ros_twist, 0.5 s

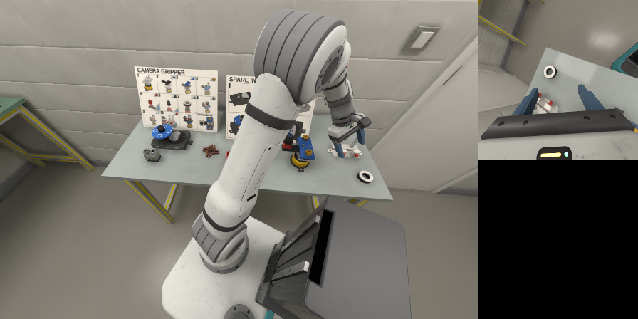R -216 -486 165, -57 -1 -82, 53 76 -38, 80. Base. Head -62 52. Camera -42 84 632, 29 -55 -79, -88 -47 0

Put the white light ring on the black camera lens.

twist: {linear: {x: -0.099, y: -0.023, z: -0.067}, angular: {x: 0.32, y: 0.24, z: 0.57}}
gripper: {position: 0.080}
cmd_vel: {linear: {x: 0.000, y: 0.000}, angular: {z: 0.000}}
head: {pan: 0.00, tilt: 0.00}
